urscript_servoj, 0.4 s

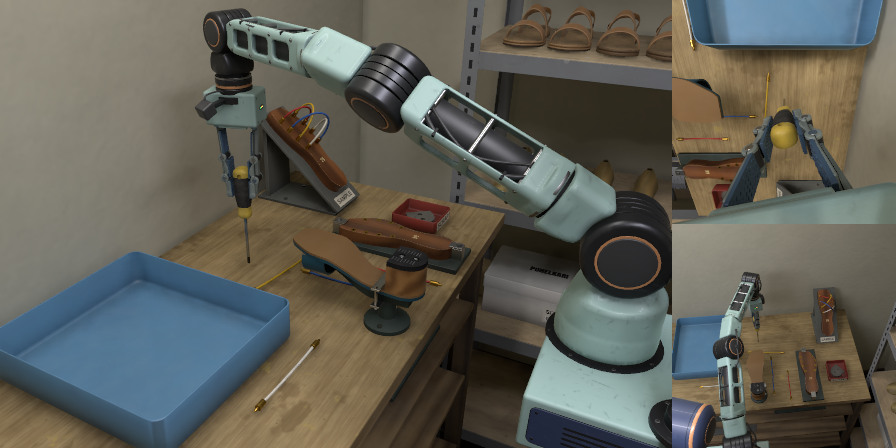R joints -7 60 -48 39 39 92 55, 687 -89 197, -1 -1 -100, 97 25 -1, 31. Torso joints 359. Base. Camera 30 776 657, 42 -79 -45, -88 -47 0
servoj([-0.1246, 1.0485, -0.8325, 0.6784, 0.6867, 1.5998, 0.9567])
rq_move(198)
set_torso([0.359])
set_base([0.000, 0.000, 0.0000])

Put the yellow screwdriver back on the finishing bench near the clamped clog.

servoj([-0.1203, 1.0890, -0.8139, 0.6744, 0.6962, 1.5538, 0.9638])
rq_move(204)
set_base([0.000, 0.000, 0.0001])
